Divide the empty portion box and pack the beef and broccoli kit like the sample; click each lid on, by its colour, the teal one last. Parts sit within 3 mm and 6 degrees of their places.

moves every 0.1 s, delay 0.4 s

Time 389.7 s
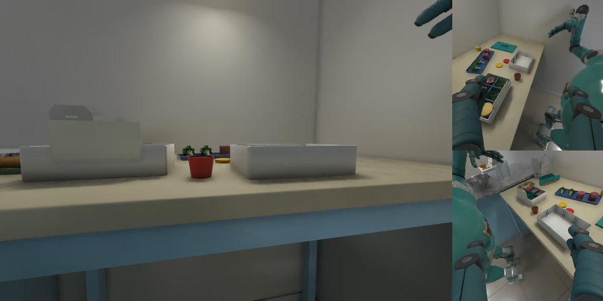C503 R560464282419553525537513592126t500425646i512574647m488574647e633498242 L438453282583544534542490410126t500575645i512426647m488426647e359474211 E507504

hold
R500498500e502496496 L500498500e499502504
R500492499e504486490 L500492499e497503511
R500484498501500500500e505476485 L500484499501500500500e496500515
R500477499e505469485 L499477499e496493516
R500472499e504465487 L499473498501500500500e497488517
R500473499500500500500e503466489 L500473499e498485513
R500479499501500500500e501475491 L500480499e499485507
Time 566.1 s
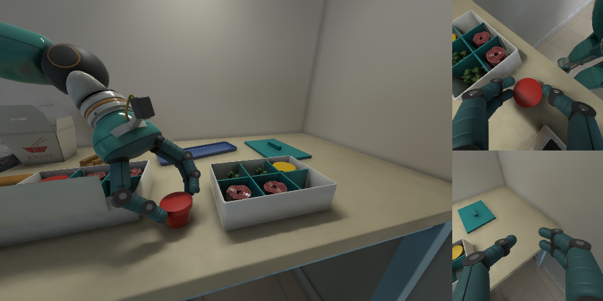C521 R586504299532557576592500462036t500473645i512526647m488526646e611493200 L477536304559577475449513415043t500531645i512472646m488469647e374468298 E532520

L500481500
L500469500
L503462500500499500500
L515462503500495500500
L528468505500490500500
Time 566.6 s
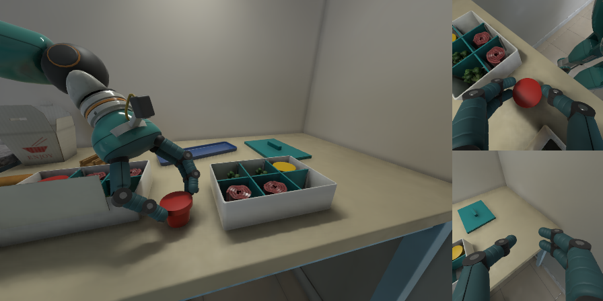C521 R590506294531557576593500463036t500473645i512526647m488526646e616496194 L481536297560577476450513414042t500530645i512473646m488469647e378468289 E532520

L541482508500486500500
L549494509500483500500
L554500510500482500500
L555500510500481500500
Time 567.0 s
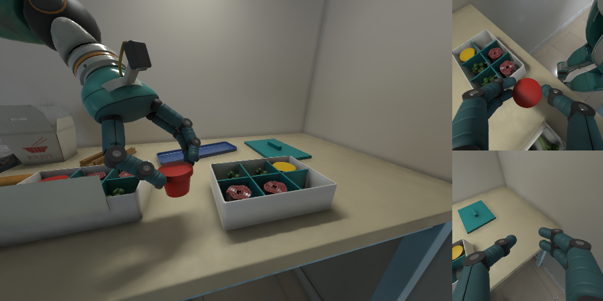C521 R586503299532557576592500462036t500473645i512526647m488526646e611493200 L481518305561577479453513413042t500530645i512473646m488469647e376461299 E532520

L555500510500481499500
L554501510500481499500
L551503510500482500500
L546505509500483500500
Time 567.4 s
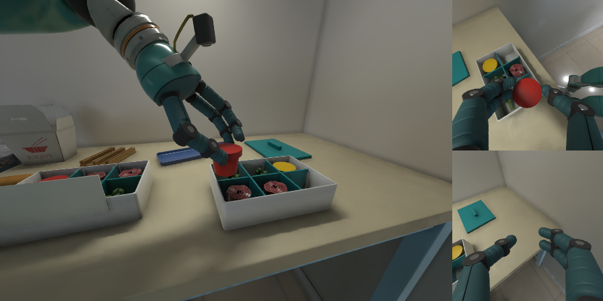C521 R590506294531557576593499463036t500473645i512526647m488526646e616496194 L506518302564577495477513404042t500530645i512473646m488469647e398479306 E532520

L534509506500487499500
L520511504500492499500
L508507502
hold
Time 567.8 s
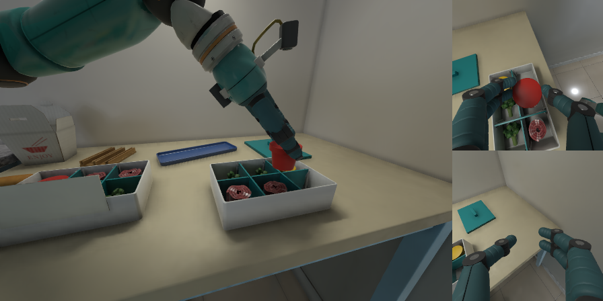C521 R590506294531557576593500463036t500473645i512526647m488526646e616496194 L529519307563577512503513401042t500530645i512473646m488469647e423489314 E532520

hold
hold
hold
hold
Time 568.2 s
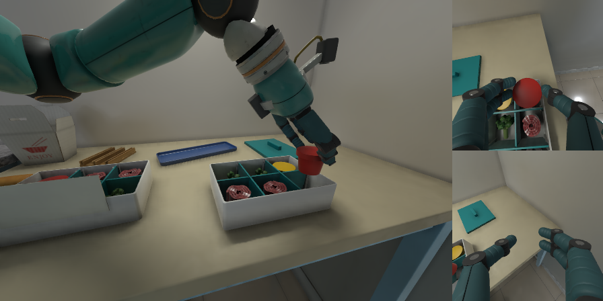C521 R590506294531557576593500463036t500473645i512526647m488526646e616496194 L537522309562576518513513402042t500530645i512473646m488469647e430492315 E532520

L500506501501500501500
L501512502502500501500
L501515501
L500514500
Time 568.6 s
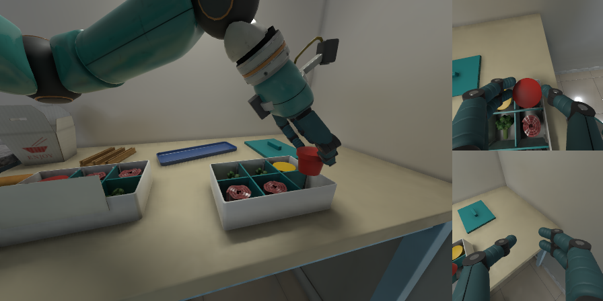C521 R586504299532557576592500462036t500473645i512526647m488526646e611493200 L533519315562576517511513401042t500530645i512473646m488469647e426490323 E532520

L500514500
L500512500
L500507500
hold
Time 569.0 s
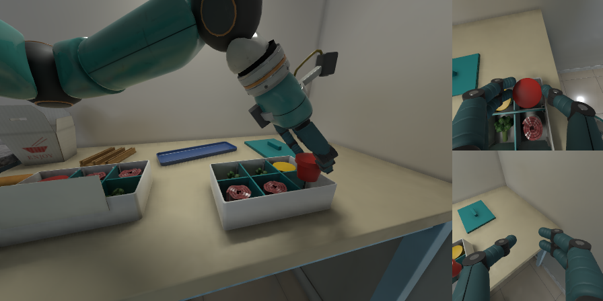C521 R586504299532557576592500462036t500473645i512526647m488526646e611493200 L533524315561577519511515402042t500530645i512473646m488469647e426493322 E532520

hold
hold
hold
L500500501
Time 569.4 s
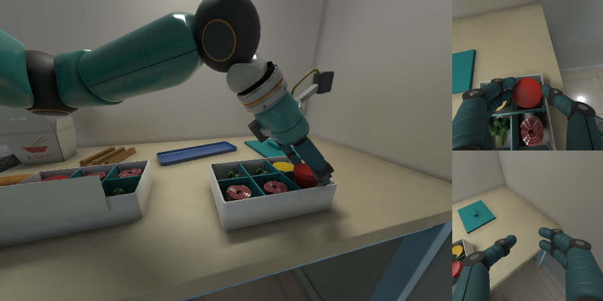C521 R590506294531557576593500463036t500473645i512526647m488526646e616496194 L537531309561577519512515402042t500530645i512473646m488469647e429498313 E532520

hold
hold
hold
hold
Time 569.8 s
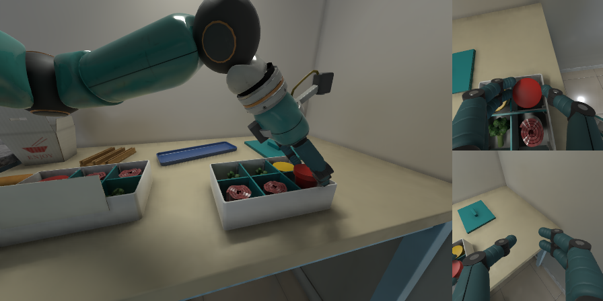C521 R586504299532557576592500462036t500473645i512526647m488526646e611493200 L533529315561577519511515402042t500530645i512473646m488469647e425495321 E532520

Lt500498499m500504499
Lt500499500m500501500
Lt500501500i500499500m500499500
Lt500502500i500498500m500498500
Lt500503500i500496500m500497500
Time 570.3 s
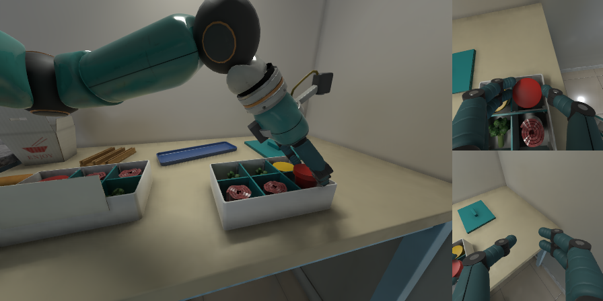C521 R586504299532557576592500462036t500473645i512526647m488526646e611493200 L533529316561577519511515402042t500531645i512473646m488469647e425495321 E532520

Li500495500
Lt500502500m500499500
Li500497501
hold
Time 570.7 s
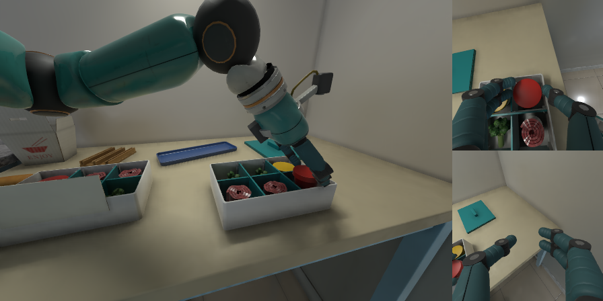C521 R586504299532557576592500462036t500473645i512526647m488526646e611493200 L533529316561577519511515402046t500533645i512472646m488467647e425495321 E532520

hold
L500495500
L500488500e501490503
L500481500
L500478500
L500481500
